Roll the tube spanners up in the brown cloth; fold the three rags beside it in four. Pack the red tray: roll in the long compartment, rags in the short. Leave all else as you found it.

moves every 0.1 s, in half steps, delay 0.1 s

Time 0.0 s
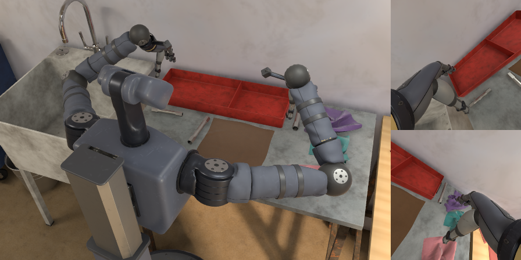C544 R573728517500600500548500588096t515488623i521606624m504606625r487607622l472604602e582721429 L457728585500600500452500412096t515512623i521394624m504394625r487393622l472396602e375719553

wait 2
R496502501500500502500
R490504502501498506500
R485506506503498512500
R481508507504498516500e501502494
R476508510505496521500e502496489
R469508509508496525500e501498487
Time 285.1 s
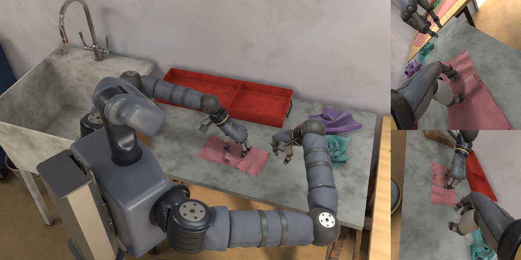C544 R559762489501600499448501585019t515523624i515571625m506543574r491540566l479539560e566724394 L522783517501600500409501542040t515482624i523425625m506428625r490460566l479461560e426724555

Lt501505500m500496500
Li500500499
Lt501505500i500498500m500495500
Li500498500
Lt500506500i500497500m500495500
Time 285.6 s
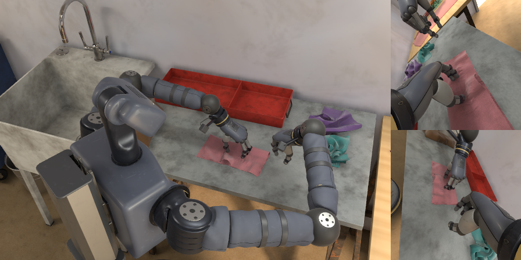C544 R559762489501600499448501585019t515523624i515571625m506543574r491540566l479539560e566724394 L522783517501600500409501542048t515486624i523422625m506424625r490460566l479461560e426724555

Li500497500
L500502500t500506500i500495500m500494500
Lt500505499i500497500m500496500
Lm500498500
hold
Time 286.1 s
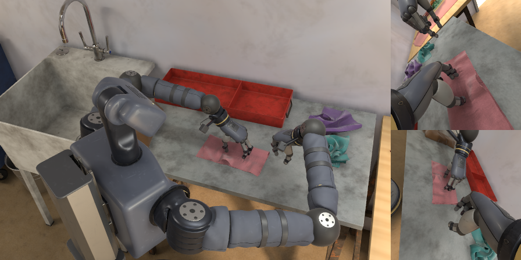C544 R559762489501600499448501585019t515523624i515571625m506543574r491540566l479539560e566724394 L522783517501600500409501542059t515491624i523417626m506417625r490460566l479461560e426724555

Lt500499500
Lt500495501i500501500m500501500l500500499
Lt500490501i500504500m500504500r500500498l500500498
Lt500489500i500505500m500505500r500500497l500500497
hold
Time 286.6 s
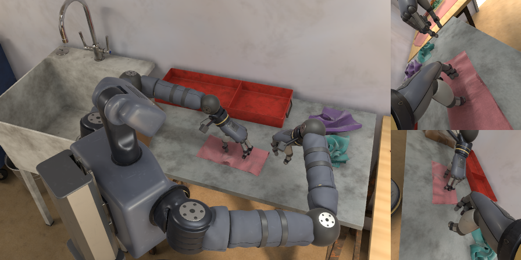C544 R559762489501600499448501585019t515523624i515571625m506543574r491540566l479539560e566724394 L522783517501600500409501542052t515487624i523420625m506420625r490460564l479461558e426724555

Li500503500m500503500r500500497l501500497
Li500503500m500503500r500500497
Lt500499500l500499498
L500502500r500499499
L500504500500500502500t500501500m501500500r500500501l500500501
L500506500501500504500t500502500i500499500m500498500r500500502l500500503
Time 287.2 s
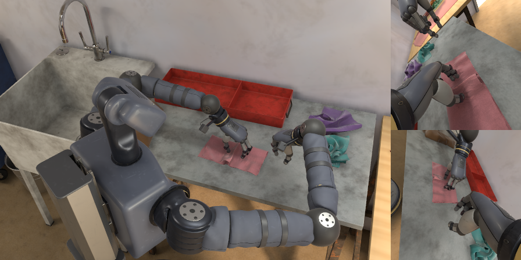C544 R559762489501600499448501585019t515523624i515571625m506543574r491540566l479539560e566724394 L522783517501600500409501542044t515482624i524423625m506424625r490460560l479460555e426724555

L500508500l500500503
Lt500502500i500498500r500500502l500500503
L500510500m500498500r500500502
L498510500t500498500i500501500m500500501r500500503l500501502
L497510503t500493500i500503500m500502500r500500501l501500500
